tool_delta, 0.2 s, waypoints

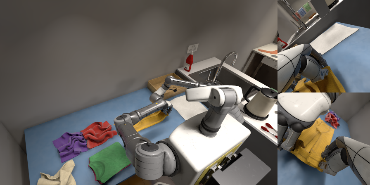R 220 1009 1029, 1 100 1, -88 1 -48, 2, tips 18 45 132, 25 62 135, 7 64 135, -11 60 132. L 284 1009 916, 6 100 4, -87 7 -48, 1, tips 18 -47 131, 24 -63 135, 6 -64 134, -11 -60 132. Base. Camera 1081, 4 66 75, 100 -5 0

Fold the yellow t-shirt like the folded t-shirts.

R499513476502501500498t501517493i498487496m500493498r500500500 L499511475502501500499t501485494i498514495m500507498r500501500 B500500500
